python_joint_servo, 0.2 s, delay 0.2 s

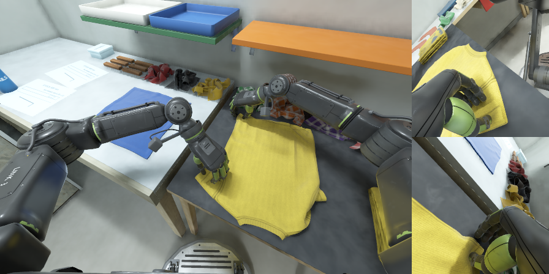R joints 79 36 -82 73 94 -48 -38, 625 -135 18, 21 -3 -98, 41 91 7, 25, tips 15 27 124, 21 67 125, 4 67 125, -13 68 122, -27 70 109. L joints 74 28 -80 105 109 -73 -56, 336 -4 22, -3 -3 -100, 61 79 -4, 24, tips 15 -27 124, 21 -66 126, 4 -66 125, -13 -67 122, -28 -69 110. Torso joints 327. Base. Camera 101 1 473, 66 1 -75, 2 -100 0
right.servo_j([1.378, 0.626, -1.430, 1.271, 1.648, -0.844, -0.661])
right.gripper.move(0.025)
right.move_thumb(0.015, 0.027, 0.124)
right.move_index(0.021, 0.067, 0.125)
right.move_middle(0.004, 0.067, 0.125)
right.move_ring(-0.013, 0.068, 0.122)
right.move_little(-0.027, 0.070, 0.109)
left.servo_j([1.287, 0.495, -1.388, 1.831, 1.898, -1.269, -0.979])
left.gripper.move(0.024)
left.move_thumb(0.015, -0.027, 0.124)
left.move_index(0.021, -0.066, 0.126)
left.move_middle(0.004, -0.066, 0.125)
left.move_ring(-0.013, -0.067, 0.122)
left.move_little(-0.028, -0.069, 0.110)
torso.move(0.327)
base.move(0.000, 0.000, 0.000)

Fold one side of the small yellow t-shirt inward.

right.servo_j([1.366, 0.619, -1.430, 1.260, 1.646, -0.836, -0.669])
right.gripper.move(0.026)
left.servo_j([1.277, 0.493, -1.393, 1.823, 1.890, -1.265, -0.988])
left.move_thumb(0.015, -0.027, 0.125)
base.move(0.000, 0.000, 0.001)
